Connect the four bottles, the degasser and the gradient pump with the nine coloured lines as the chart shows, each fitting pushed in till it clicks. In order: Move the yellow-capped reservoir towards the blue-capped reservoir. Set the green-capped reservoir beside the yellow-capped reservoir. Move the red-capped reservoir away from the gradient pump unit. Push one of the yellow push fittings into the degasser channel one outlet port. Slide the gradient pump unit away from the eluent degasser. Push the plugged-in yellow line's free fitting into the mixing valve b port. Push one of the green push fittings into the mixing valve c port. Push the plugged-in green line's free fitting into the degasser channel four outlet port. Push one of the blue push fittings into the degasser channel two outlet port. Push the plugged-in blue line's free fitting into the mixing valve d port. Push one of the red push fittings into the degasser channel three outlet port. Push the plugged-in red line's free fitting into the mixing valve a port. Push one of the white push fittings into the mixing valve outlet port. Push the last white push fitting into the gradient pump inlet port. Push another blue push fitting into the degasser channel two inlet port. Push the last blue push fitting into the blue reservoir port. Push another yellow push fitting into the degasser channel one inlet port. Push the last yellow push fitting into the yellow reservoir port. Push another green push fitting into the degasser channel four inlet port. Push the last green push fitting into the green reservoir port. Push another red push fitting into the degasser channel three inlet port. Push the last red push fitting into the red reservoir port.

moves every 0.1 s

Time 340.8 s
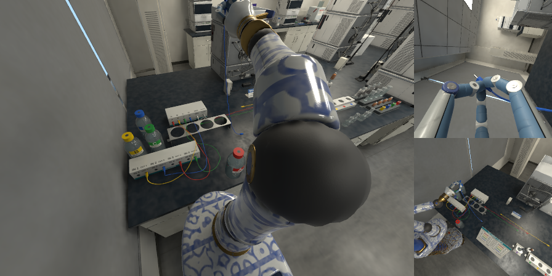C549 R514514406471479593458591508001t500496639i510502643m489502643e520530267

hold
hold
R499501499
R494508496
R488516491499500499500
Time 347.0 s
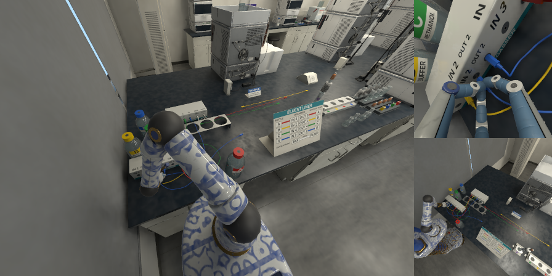C549 R423687345476574563526567431000t500497638i510503643m489502643e470566317

R497500508
R497500508
R497499508501500500500
R497500508
R498500506
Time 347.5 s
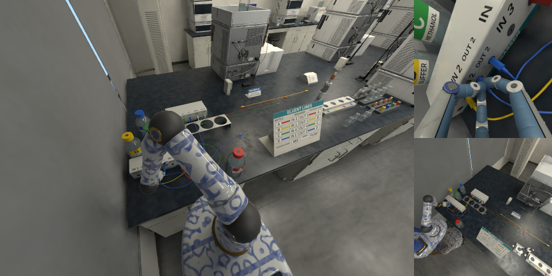C549 R422687347476574563527567431000t500498638i510503643m489503643e470566318

hold
hold
R499500502t500507496i476488481m525489481
R500499500500500500500t500501500i482492488m518493488
Rt500497502i489496493m512496493
R501498500t500495503i491497495m510498495
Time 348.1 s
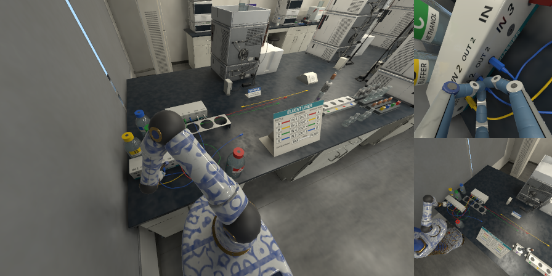C549 R423687347476575562527567430001t500496640i510503643m489503643e471566318

R504490498t500493503i495499497m506500497
R509480497t500487505i503504501m498505501
R520470500500502500500t500484506i510508503m493507502
R530466506500505500500i512508505
R540467516499510499500
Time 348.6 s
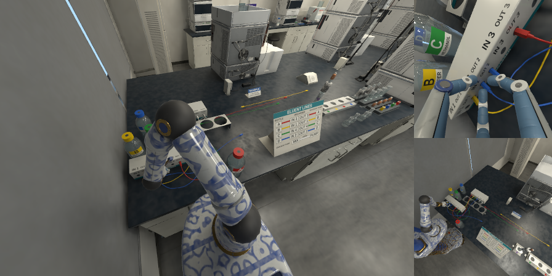C549 R432674348479574563523567429025t500479646i517510646m483510646e479555313

R546469523499514499500m496502501
R549474528498517499500t500499500
R550478531498519499500
R551482533498520499500
R551485533498520500500
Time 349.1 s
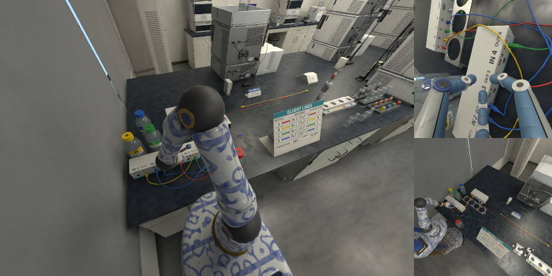C549 R459662364500577564500564423029t500477646i520511647m480511646e495543308

R552488534498520500500
R553491534499519500500
R553494534499519499500
R553496534498519499500
R552499534498518500500
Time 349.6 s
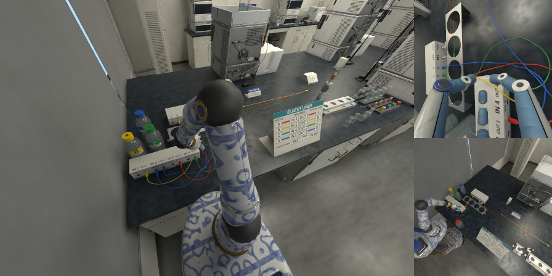C549 R487658381521579558473562426029t500477646i520511647m480511646e504542310

R552501534499518501500
R553504534499518500500
R553506534499518500500
R552509534499519501500e515516528
R552511533499519501500e517519530
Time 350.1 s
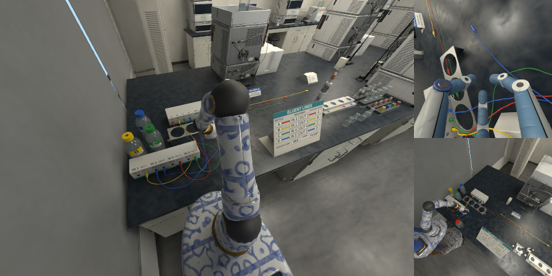C549 R512661398536580547451559436029t500477646i520511647m480511646e511547321

R551515533499519501500e516523531
R550518533500518501500e516527531
R549522532500516501500
R548524531500513501500
R543526528500509500500
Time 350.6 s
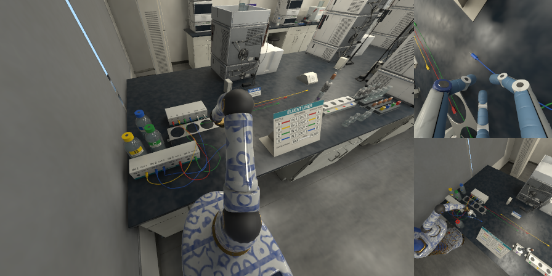C549 R541673416547582531432557454029t500477646i520511647m480511646e520562338

R536526523501504500500
R526524517501501500500
R517520512
R510515507
R505510504
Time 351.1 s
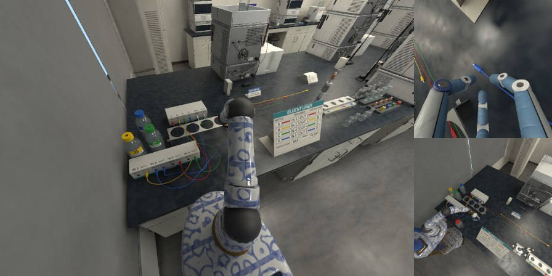C549 R552684423548582530431557455029t500477646i520511647m480511646e526574346

R502505502
hold
hold
hold
hold
R507500505
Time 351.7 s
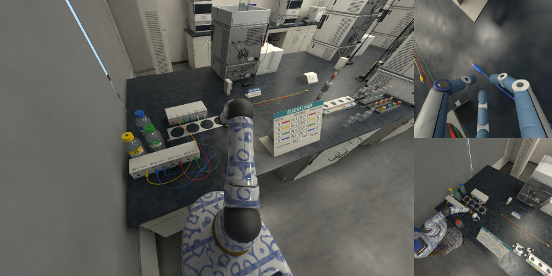C549 R553685423548582531431557455029t500477646i520511647m480511646e526575347

R514502510
R521507514500499500500
R522511516
R517515512501498500500
R509517507
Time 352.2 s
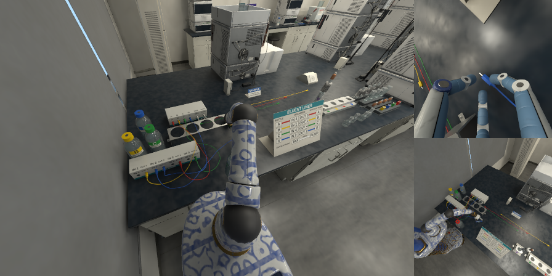C549 R562690430547582532432557454029t500477646i520511647m480511646e532583349

R504515503
R501512501
R500508500
R500504500
R500502500
R500502500
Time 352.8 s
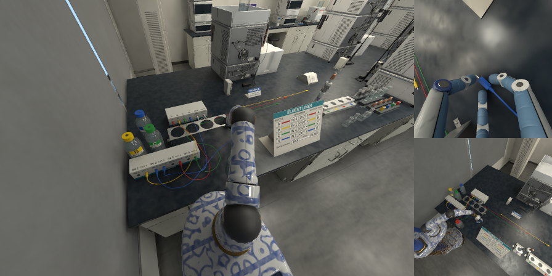C549 R562695431547582532432557454028t500477646i519510646m480510646e532587351

Rt500502500i498500500m502500500
Rt500503499i496499499m503499499
R500502500t500511495i485493493m514493493
Rt500520490i476487485m524487486
Rt500521489i475486482m525486483
Rt500512494i482491488m518492489
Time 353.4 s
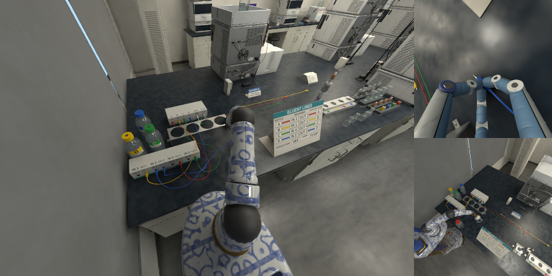C549 R562695431547582532432557454003t500493640i510502642m489503642e532588351

Rt500507497i482493489m518493489
R500500500t500512493i474489481m525489481
Rt500514492i472488478m527488479
R500501500t500514490i471487476m528487477
Rt500514490i471487475m529487476
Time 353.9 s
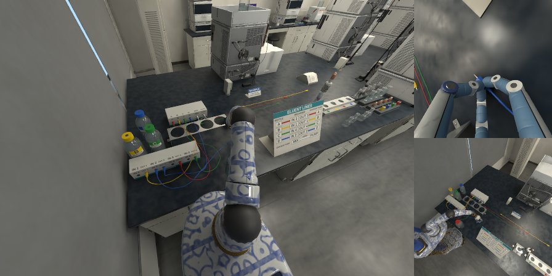C549 R562695431547582532432557454001t500495639i510502643m489503643e532588351

hold
R500502500
hold
hold
hold
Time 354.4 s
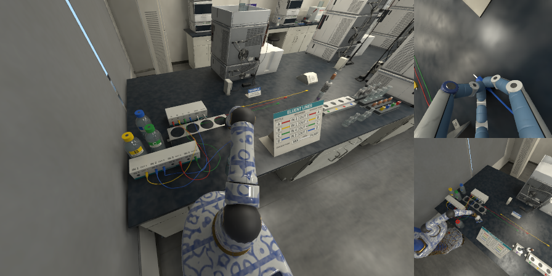C549 R562696431547582533432558454000t500496638i510502643m489502643e531588352

hold
hold
R499495500
R497486499
R494474497500499500500
R492466495
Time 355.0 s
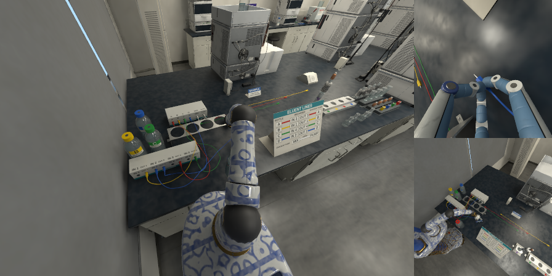C549 R561690430547582533432558454000t500497638i510502643m489502643e531583350

R490459495499499499500
R488456494e501469484
R484452492501500501500
R481449490502502503500
R476444487504504505500
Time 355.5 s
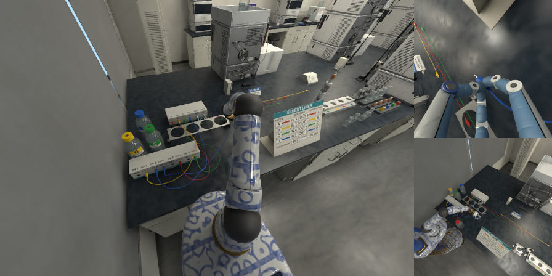C549 R553667426546582534432558455000t500497638i510502643m489502643e530566340

R470439484506505508500
R465433481507507510500
R461430479508508511500
R458429478508509513500
R456430477508509514500
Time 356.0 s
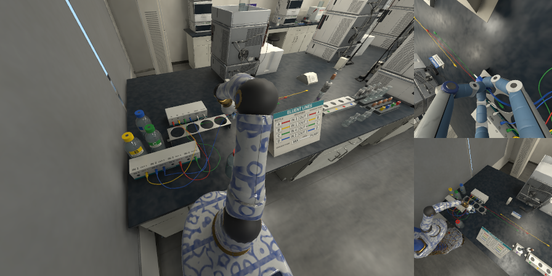C549 R535632417536584541418549472000t500497638i510502643m489502643e526544318

R455432476508509514500
R453434476508509515500
R450436474508509516500
R447438472508509516500
R442437470509509518500
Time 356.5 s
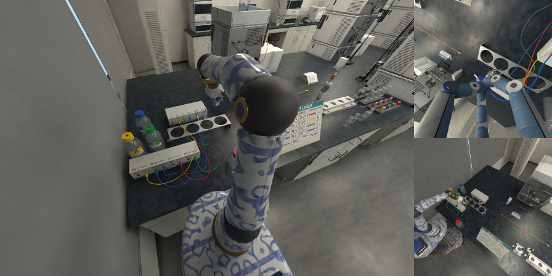C549 R512601405522584549405531491000t500497638i510502643m489502643e521534295

R438437468510509521500
R435440466509509523500
R433444466508509525500
R433452469507508526500
R434459471505508527500
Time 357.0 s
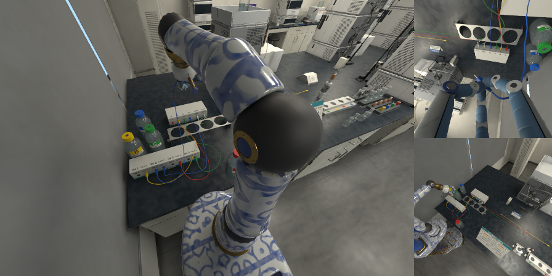C549 R474568387497578562401487511000t500497638i510502643m489502643e518531279

R434466474503507528500
R432472476502506530500
R430476477501504531500
R429477478500504532500
R430480481497503532500
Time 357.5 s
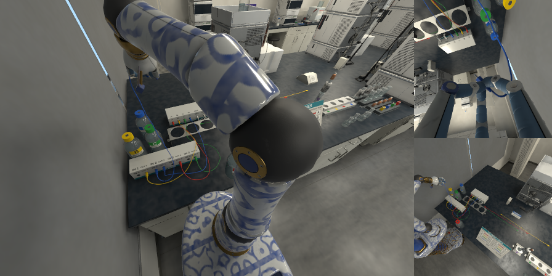C549 R438553374466566567423440521000t500497638i510502643m489502643e516531277

R434484485495502531500
R443488490494503526500
R451492495493504521500
R457498505492505515500
R462503515492505511500e478513539
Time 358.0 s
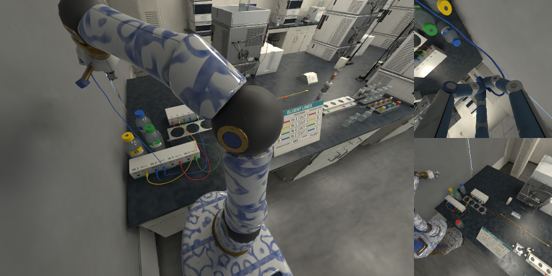C549 R409547370446556563455418534000t500497638i510502643m489502643e510533289

R464509527493505508500e472519543
R466513535494505506500e466524543
R469517539495504504500
R474521543496503502500
R481528545498501501500
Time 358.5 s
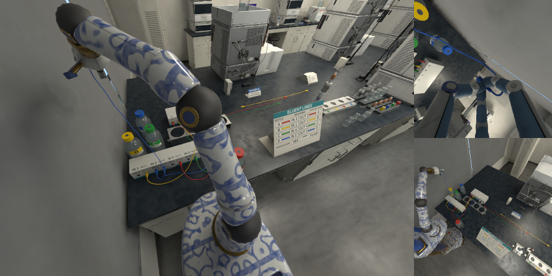C549 R392555387447559561465419548000t500497637i510502643m489502643e491547311

R485536546499500500500
R489546547499500499500
R491555547499500499500
R494559544499500499500
R497559539
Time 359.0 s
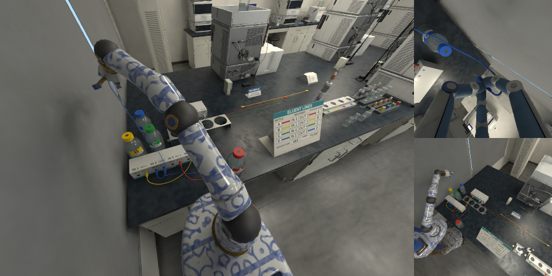C549 R386581411448562559463422550000t500497637i510502643m489502643e479566326

R498558532
R500558527500501500500
R501557523
R501556520
R502550516
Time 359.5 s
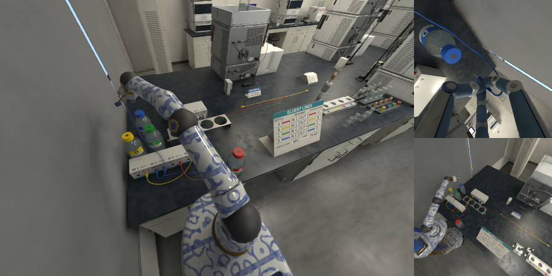C549 R385611425449563559463422551000t500497637i510502643m489502643e478578334

R502542512
R501533507e504513508
R501526503
R501518502
R500512501
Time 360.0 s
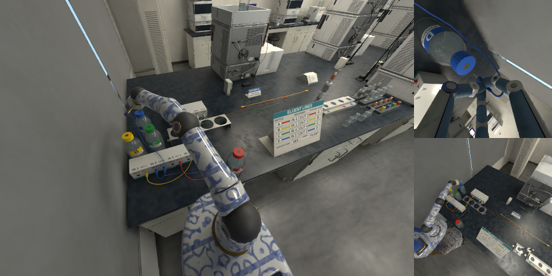C549 R386628429449563559463422551000t500497637i510502643m489502643e479584338

hold
R500502500
hold
hold
hold
R500507499501500498500
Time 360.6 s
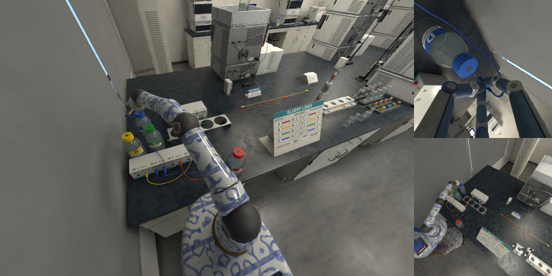C549 R386630429449563559463422551000t500497637i510502643m489502643e479585338

R499513498502500497500
R498512499
R499507502
R500504503
R500503502
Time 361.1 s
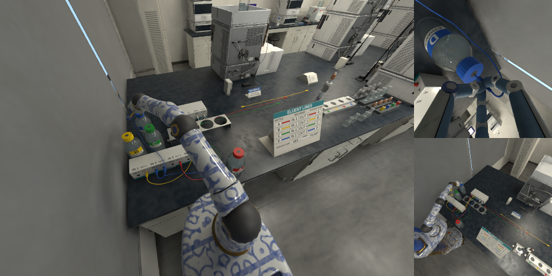C549 R385635429450563560461422549000t500497637i510502643m489502643e478587338

R500503501
R500503500
R500502499
hold
hold
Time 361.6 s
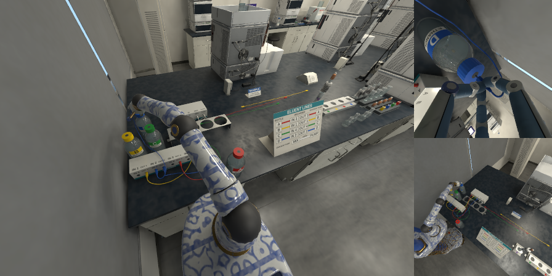C549 R385636429450563560461422549000t500497637i510502643m489502643e477587338

R500504500
R500507500
R500508500
R500508500
R500509500
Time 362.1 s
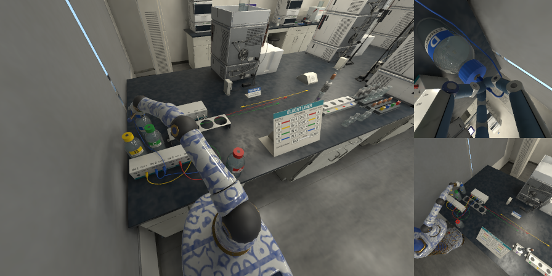C549 R385638429450562560462422549000t500498637i510503643m489503643e477588339

R500510500
Rt500510494
hold
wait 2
R500502500t500505497i476489481m524489481
R501500500500500500500t500502499i479491485m520491485
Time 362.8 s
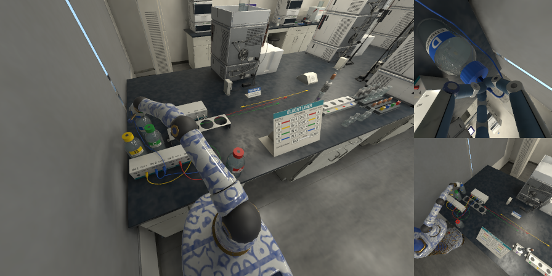C549 R385639429450562560461422549000t500499637i510503643m489503643e477588338

R501499499t500497502i486494491m514495491
R503499498t500487507i499502499m502502499
R506497493t500481508i509508503m492508503
R510495487t500482507i510509503m490509503
R514491481i510508503m490507503
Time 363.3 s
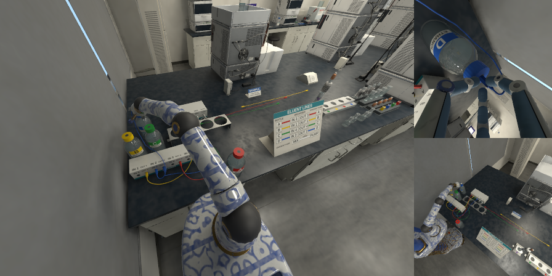C549 R387638426450562560462422549020t500482645i515508645m485509645e480581337

R518491477500499500500i505503502m495503502
R521490473
R523489472500500499500
R524485477499502499500
R525481484498503498500i499500500
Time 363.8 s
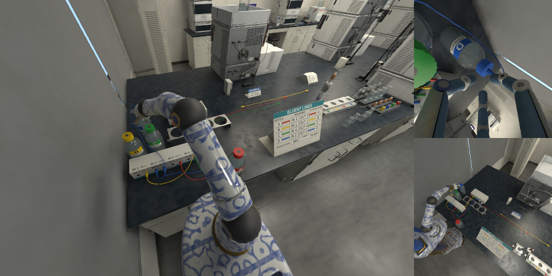C549 R399632414450562561462421549031t500477646i520512647m480512647e486560325

R526478491499504496500
R527476496500503494500
R527479498502501490500
R528484501504498487500
R527490504505494483500
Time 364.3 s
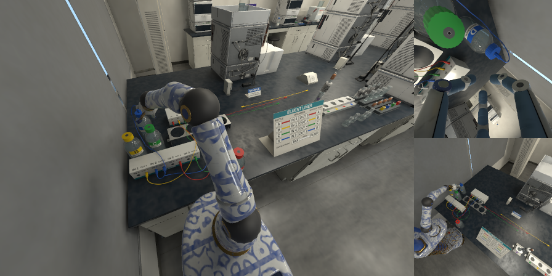C549 R414622412460566564453425548030t500477646i520512647m480512647e494551319

R528494506507491480500
R529497508508488478500
R530498508508486475500
R530498508508484473500
R529498508508481471500e514499505
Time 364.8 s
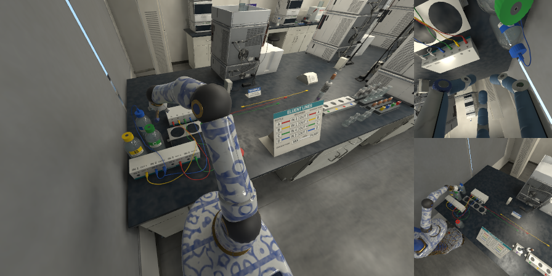C549 R428620415472570566421444526030t500477646i520512647m480512647e501549320

R527499508508478470500e514500506
R525500508508476470500e513501505
R521501507508473469500e512501505
R520503507508471468500
R520507507508471469500
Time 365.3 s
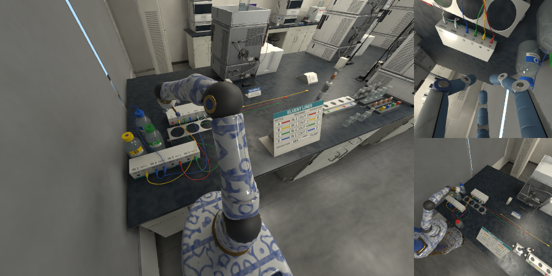C549 R442620420482572567403500474030t500477646i520512647m480512647e508549323

R520510506507471469500
R519512506506472470500
R519514506506473471500
R518515506505474472500
R517515505505476474500
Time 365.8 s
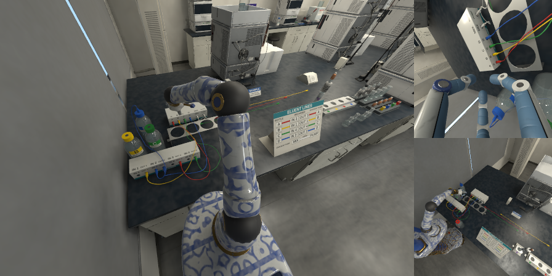C549 R453627423487573567442549435030t500477646i520512647m480512647e513550325

R516516505504478477500
R513515504503480480500
R511513504502484483500
R509511503502487486500
R507508502502491491500
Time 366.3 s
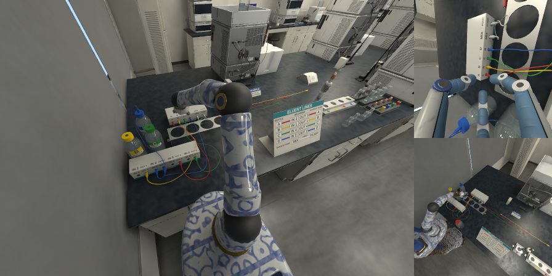C549 R459635425489573567487566426030t500477646i520512647m480512647e515552328

R504505501501494494500
R502502501
hold
hold
hold
B500499500
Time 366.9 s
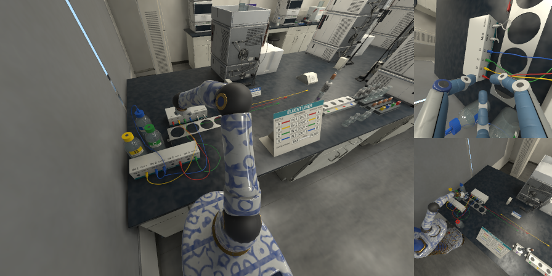C549 R460636426489573567494567426030t500477646i520512647m480512647e515553329

B500495500
B499490500
B499484500
B499478500
R501500500 B499473500
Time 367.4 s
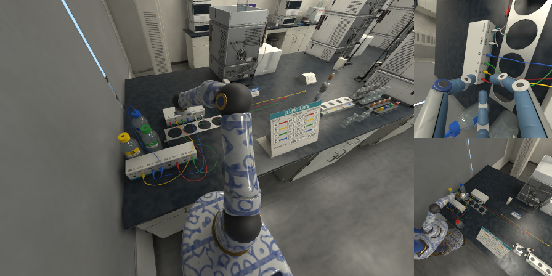C549 R461636426490573567494567426030t500477646i520512647m480512647e516553329

B499468500
B498463500
B498458500
B498454500
B498450500
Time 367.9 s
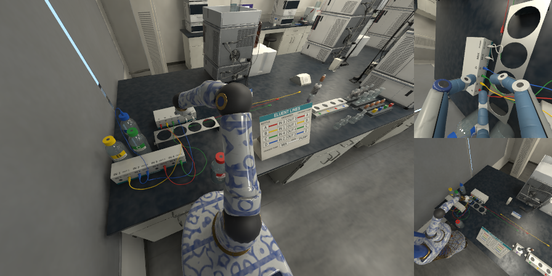C549 R461636426489573567494567426030t500477646i520512647m480512647e515553329

B497447499
B497444499
B497442500
B497440500
B497439500
